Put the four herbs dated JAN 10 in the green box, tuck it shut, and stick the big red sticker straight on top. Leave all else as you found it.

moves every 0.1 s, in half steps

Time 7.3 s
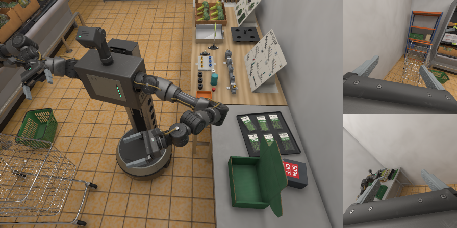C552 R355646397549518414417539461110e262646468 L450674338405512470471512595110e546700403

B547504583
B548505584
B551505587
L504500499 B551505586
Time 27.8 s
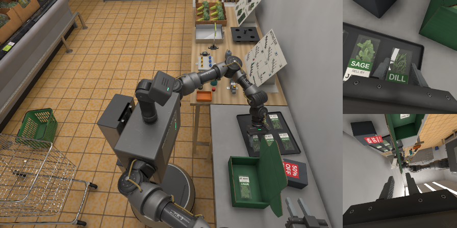C552 R601698301507534594400500507032e529671259 L614773397505584447401500490055e577693482

L481418493500502500500
L458420482500504500500
L430434471502506499500
L412444464500506500500
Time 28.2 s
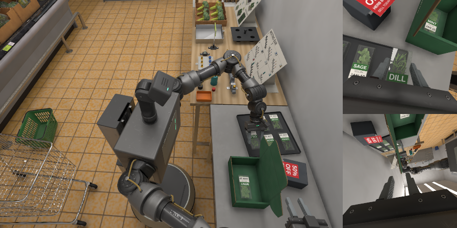C552 R601698301507534594400500507032e529671259 L605758393504585447400500492055e576685484

L404452458500508500500
L406458453501508502500e507470479
L420462441501508502500e516468460
L436470430500508500500e523472446
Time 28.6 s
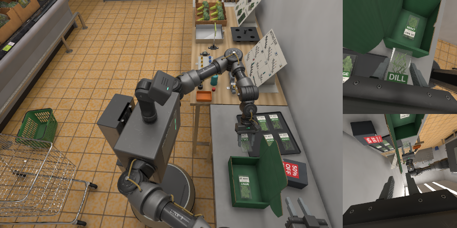C552 R601698301507534594400500507032e529671259 L588750383502585447400500497055e577680481

L452478415500508500500e530480426
L468486405500506500500e532484411
L484492395499506502500e532492394
L495496388498506501500e528498387
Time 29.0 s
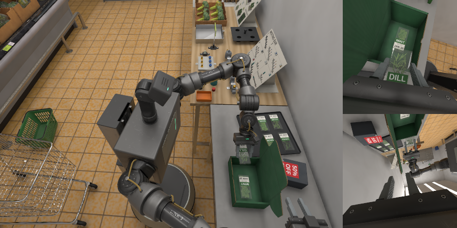C552 R601698301507534594400500507032e529671259 L583748364499585447400499501055e583676464

L501498382500506500500e523496384
L501502382499506498500e515502380
L503502381499506498500e508502384
L503500379498506499500e501504380
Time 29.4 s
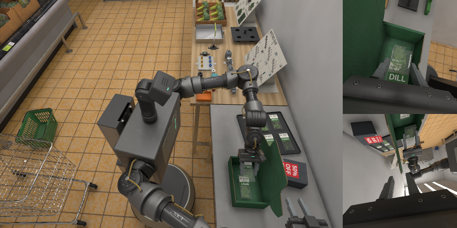C552 R601698301507534594400500507032e529671259 L583748341497585447400500506055e586676441

L504500406
L501500450498502501500
hold
L501498504
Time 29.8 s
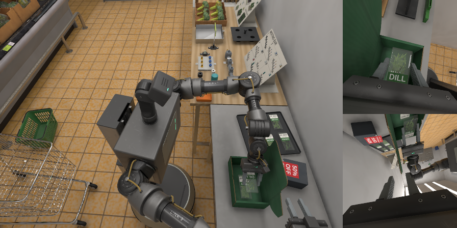C552 R601698300507534594400500507032e529671259 L583748331496584447400499507055e586677429

hold
hold
hold
L502540499
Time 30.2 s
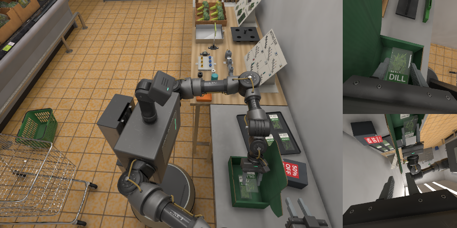C552 R601698300507534594400500507032e529671259 L583748331496584447400500507055e586677429

L501578502501500498500
L501604502
L500594500
L498574501
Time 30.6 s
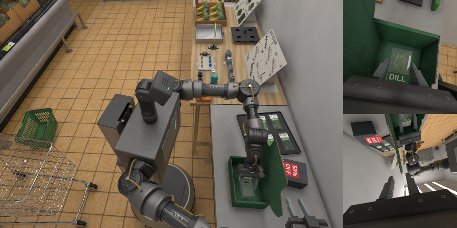C552 R601698301507534594400500507032e529671259 L584767331496585447400500507055e587688427

L498548501
L498522501
L498508501500500500515
L500500500
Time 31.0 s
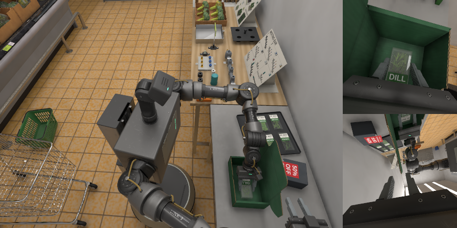C552 R601698301507534594400500507032e529671259 L583772331496585447400500507061e587693427

hold
hold
L500492500
L498456501
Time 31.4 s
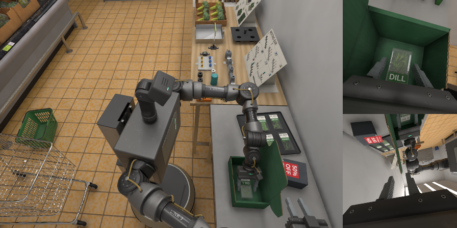C552 R601698301507534594400500507032e529671259 L584771331496585447400500507070e587693427

L498414501
L496394509e497420519
L498406523
L500428548500498500500
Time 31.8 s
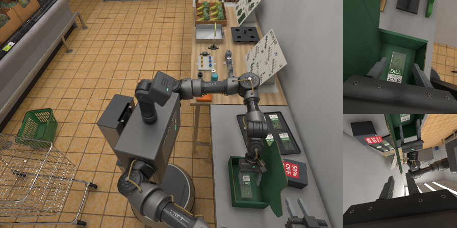C552 R601698300507534594400500507032e529671260 L583752334497585447400501507070e586680430

L504452569500496500503
L509476593498496501500
L510492607499496502500
L508500616499496502500
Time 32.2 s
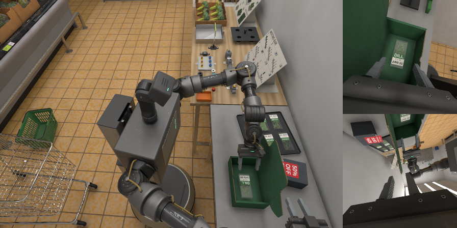C552 R601698301507534594400500507032e529671260 L584748352498584446400500504073e586676448

L508500616500496500500
L508500616500496500500e473500615
L510500615500494500503e466500613
L517502607500494500500e463504607
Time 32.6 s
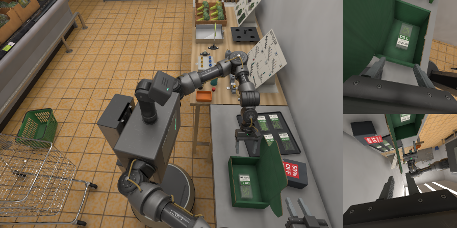C552 R601698301507534594400500507032e529671259 L586747375500584446400501500076e581677470

L525504601500494500500e461510593
L540508587501496502500e465512578
L554508577501496502500e470510558
L571512562500494500500
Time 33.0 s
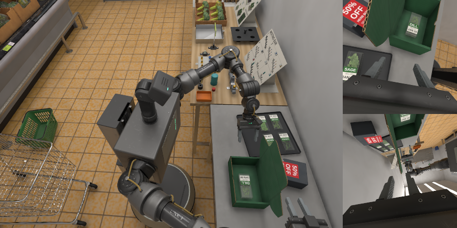C552 R601698301507534594400500507032e529671259 L595749392502584445400500497076e574679486

L583514548500494500500
L597518536500494500500
L607520529500494500500
L612520524
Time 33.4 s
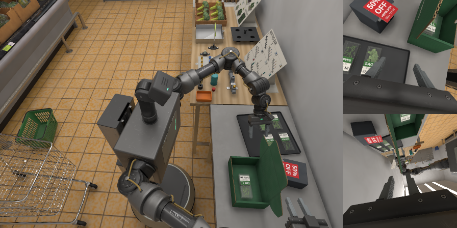C552 R601698301507534594400500507032e529671259 L614752399504583445400500493076e574682487

L613520521498494499500
L611520522498494499500
L607518521499494498500
L570512512
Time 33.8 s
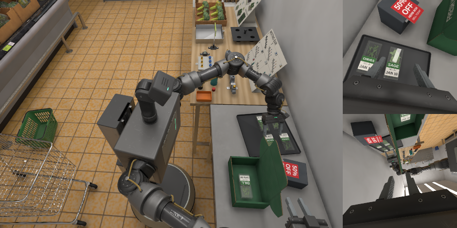C552 R601698301507534594400500507032e529671259 L635756404505583444400500490076e579684478

L530504504
hold
hold
hold
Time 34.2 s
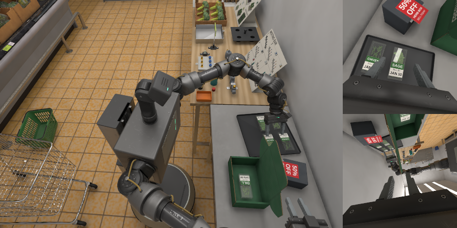C552 R601698301507534594400500507032e529671259 L637756404506583445401500490076e580684476

hold
L503534487
L503566474498500501500
L501584467
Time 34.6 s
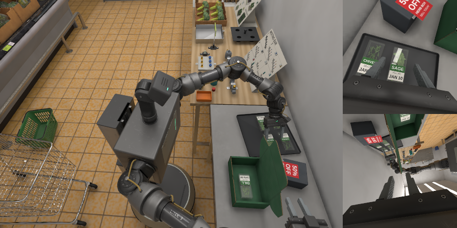C552 R601698301507534594400500507032e529671259 L637764401506583444400500490076e581688473

L504574468
L501558475
L500540484
L500520492
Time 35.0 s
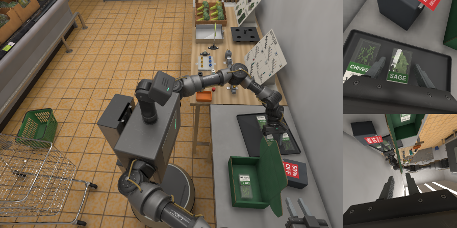C552 R601698301507534594400500507032e529671259 L638775396506583444400500490076e583695468

hold
hold
hold
L500498500500500500476
hold
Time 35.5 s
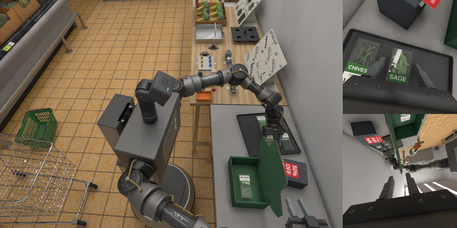C552 R601698301507534594400500507032e529671259 L638775396506583444401500490076e583696468

hold
hold
hold
hold
L498480501500500500496
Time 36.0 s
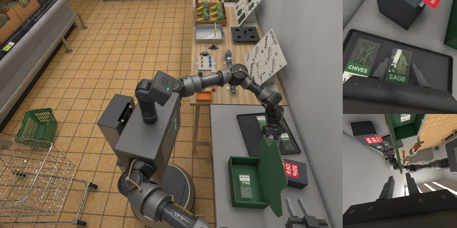C552 R601698301507534594400500507032e529671259 L638775396506583444400500490055e583696468

L496444501e497458511
L481422499e493446527
L451424497500502500500
L420442497501504502500
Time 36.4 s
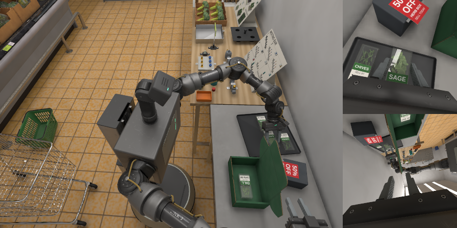C552 R601698300507534594400500507032e529671259 L632762395506583444400501490055e581688473

L400454496501506502500
L389464497501506502500
L382466494500506500500
L385464489500506500500
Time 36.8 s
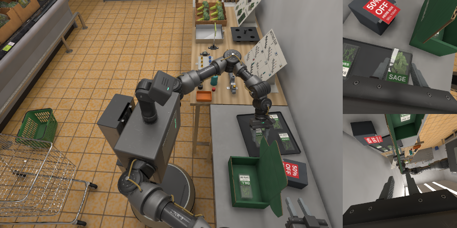C552 R601698301507534594400500507032e529671259 L610754395504583444400501493055e575684484

L392468484501508502500
L403472472501508502500
L416478458499506502500e504484491
L434482439498506501500e517482464
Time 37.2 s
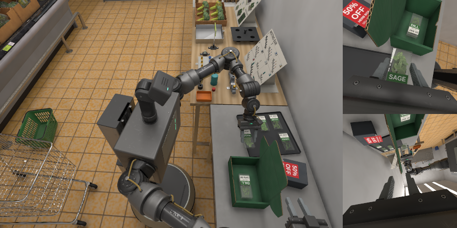C552 R601698301507534594400500507032e529671259 L592749389501583444400500498055e574681487

L448488423500506500500
L465492408500506500500
L478496394501506502500
L488500387
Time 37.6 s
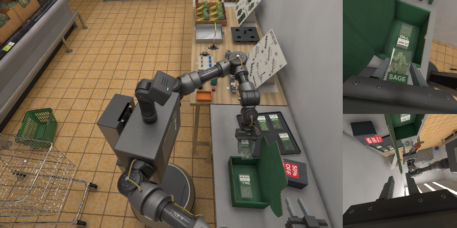C552 R601698301507534594400500507032e529671259 L586748370499583444400499502055e580679472

L491500380500504500500
L490500378499506498500e526494381
L492500380e518494381
L492500380498504499500e510496383
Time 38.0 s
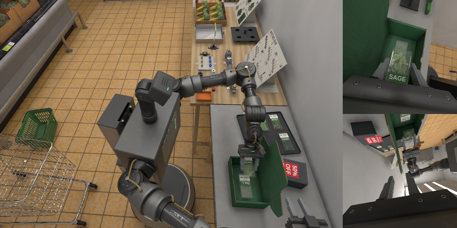C552 R601698301507534594400500507032e529671259 L585748346497583444400500505055e586678449

L493502382498504501500
L493500406500504500500
L497500449
hold
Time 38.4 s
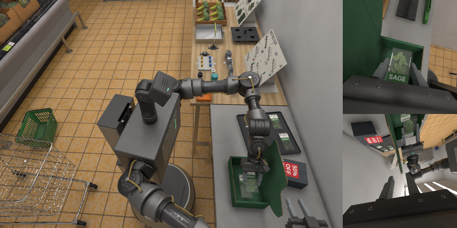C552 R601698300507534594400500507032e529671259 L584748331496583445400500507055e586678431

hold
hold
hold
hold
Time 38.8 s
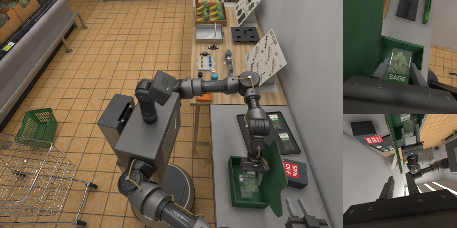C552 R601698301507534594400500507032e529671259 L584748331496583444400500507055e586679431

L498534499
L498568501
L499586502
L501576502498502499500
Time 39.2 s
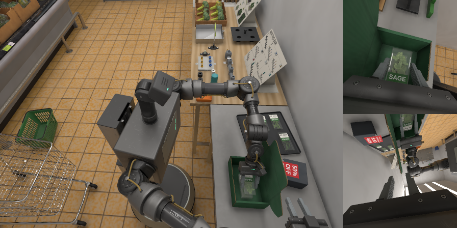C552 R601698301507534594400500507032e529671259 L584761331496583444400500507055e587686430

L499558502
L499540502
L498518501
L498506501500500500515
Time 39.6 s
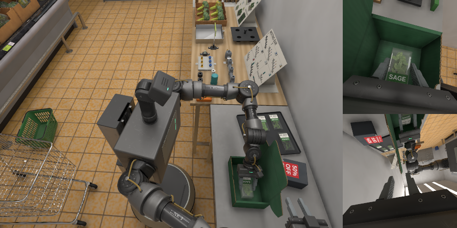C552 R601698301507534594400500507032e529671259 L583768331496582444400500508055e587692430

L500500500
hold
hold
hold
hold
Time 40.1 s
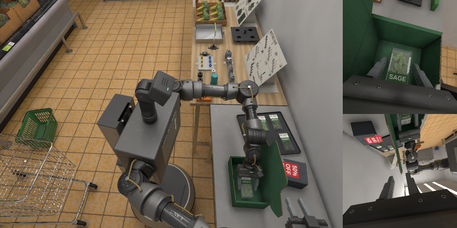C552 R601698301507534594400500507032e529671259 L583768331496582444400500508070e587693430

L500492500
L498454501
L497412503
L497400519
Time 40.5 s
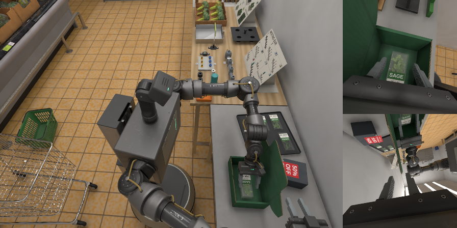C552 R601698301507534594400500507032e529671259 L583757332496582443400500508070e587687431

L498416540
L504448569500498500500e497456573
L509474595500498500503e495472597
L510492613501498502500e491492614
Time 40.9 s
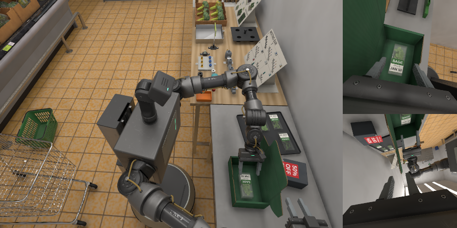C552 R601698300507534594400500507032e529671259 L584748346497582443400501507073e586678444

L508498620501498502500e485502622
L509498620500498500500
L509500620500498500500
L511500619500498500500
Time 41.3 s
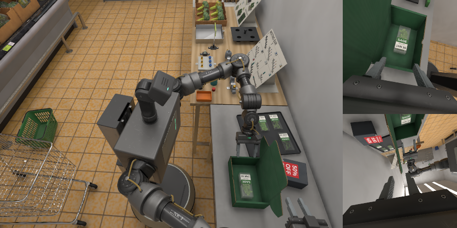C552 R601698301507534594400500507032e529671259 L586747370498582443400500505073e582679467

L517502616
L526504611500498500500
L537506606e454508589
L551506596498496501500e457506570
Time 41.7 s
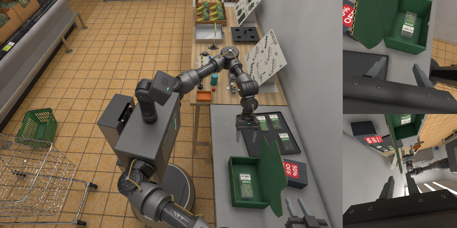C552 R601698301507534594400500507032e529671259 L591748392498582443400501504073e573681488

L565508588e465502553
L578510582e476504533
L589512577500498500500
L594514572500496500500
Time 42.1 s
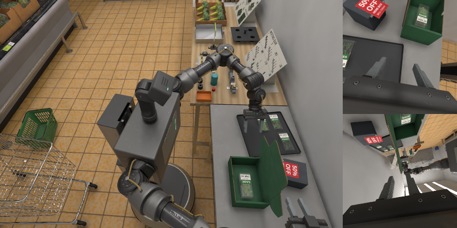C552 R601698301507534594400500507032e529671259 L607750408499581442400500502073e568682496

L597514569
L599512569500496500500
L599512569
L597512569
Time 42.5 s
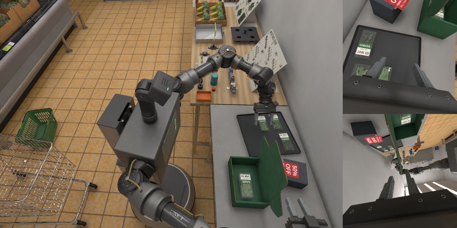C552 R601698301507534594400500507032e529671259 L626753421500581441400500500073e570683493

L597514569500496500500
L599514567
L599516567500496500500
L594514564e552514395
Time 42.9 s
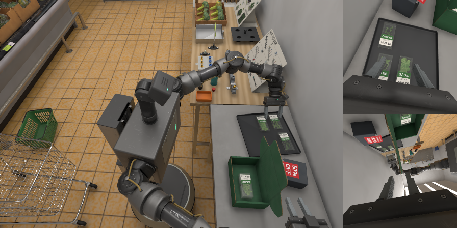C552 R601698301507534594400500507032e529671259 L645755435500580440400499498073e578683480

L588514559499496498500e542536395
L565506542501498498500e530542419
L533504522
hold
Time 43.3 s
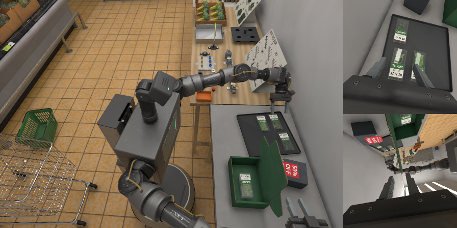C552 R601698301507534594400500507032e529671259 L656756442501580440400500498073e584690464

hold
hold
L498532486
L499564471
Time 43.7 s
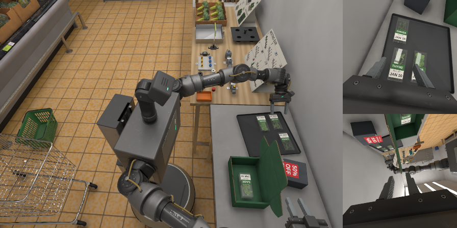C552 R601698301507534594400500507032e529671259 L655760441502580441400500497073e584691464

L498582463
L501574467
L500558475502498499500
L499540482
